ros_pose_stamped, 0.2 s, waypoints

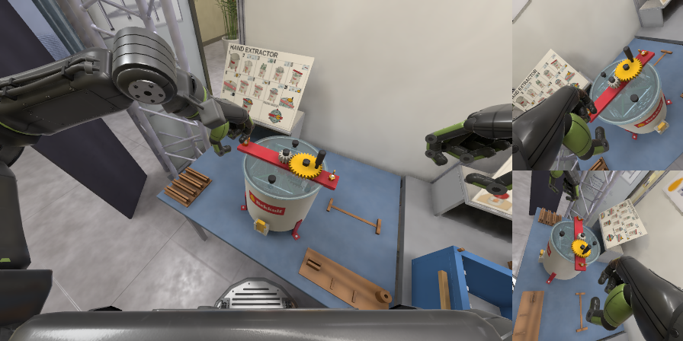R 264 -305 1192, 0 0 -100, 87 49 0, 14, tips 17 26 106, 17 68 108, 6 43 74, -10 40 66, -22 39 59. L 399 47 1124, 2 -1 -100, -71 71 -2, 14, tips 17 -26 106, 17 -67 108, 6 -44 74, -10 -40 66, -22 -39 60. Base. Camera 99 -2 1399, 64 0 -77, 0 -100 0
right_pose: {position: {x: 0.2638, y: -0.3052, z: 1.1915}, orientation: {x: -0.504, y: -0.863, z: -0.001, w: 0.003}}
right_gripper: {position: 0.0141}
right_thumb: {thumb_x: 0.0172, thumb_y: 0.0263, thumb_z: 0.1063}
right_index: {index_x: 0.0171, index_y: 0.0676, index_z: 0.1079}
right_middle: {middle_x: 0.0063, middle_y: 0.0433, middle_z: 0.0740}
right_ring: {ring_x: -0.0101, ring_y: 0.0399, ring_z: 0.0657}
right_little: {little_x: -0.0215, little_y: 0.0389, little_z: 0.0593}
left_pose: {position: {x: 0.3992, y: 0.0467, z: 1.1236}, orientation: {x: -0.382, y: 0.924, z: -0.007, w: 0.010}}
left_gripper: {position: 0.0143}
left_thumb: {thumb_x: 0.0170, thumb_y: -0.0262, thumb_z: 0.1064}
left_index: {index_x: 0.0172, index_y: -0.0674, index_z: 0.1076}
left_middle: {middle_x: 0.0063, middle_y: -0.0436, middle_z: 0.0742}
left_ring: {ring_x: -0.0098, ring_y: -0.0396, ring_z: 0.0662}
left_little: {little_x: -0.0215, little_y: -0.0387, little_z: 0.0597}
base: {forward: 0.0000, left: 0.0000, turn_left: 0.000}

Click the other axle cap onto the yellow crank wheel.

right_pose: {position: {x: 0.2636, y: -0.3051, z: 1.1918}, orientation: {x: -0.504, y: -0.863, z: 0.000, w: 0.002}}
right_gripper: {position: 0.0147}
right_thumb: {thumb_x: 0.0173, thumb_y: 0.0262, thumb_z: 0.1063}
right_index: {index_x: 0.0170, index_y: 0.0675, index_z: 0.1079}
right_middle: {middle_x: 0.0063, middle_y: 0.0439, middle_z: 0.0737}
right_ring: {ring_x: -0.0101, ring_y: 0.0398, ring_z: 0.0656}
right_little: {little_x: -0.0206, little_y: 0.0390, little_z: 0.0587}
left_pose: {position: {x: 0.3903, y: 0.0969, z: 1.1377}, orientation: {x: -0.381, y: 0.924, z: -0.005, w: 0.008}}
left_index: {index_x: 0.0171, index_y: -0.0672, index_z: 0.1076}
left_middle: {middle_x: 0.0063, middle_y: -0.0439, middle_z: 0.0739}
left_ring: {ring_x: -0.0099, ring_y: -0.0397, ring_z: 0.0662}
left_little: {little_x: -0.0210, little_y: -0.0395, little_z: 0.0590}
base: {forward: 0.0000, left: 0.0002, turn_left: 0.000}
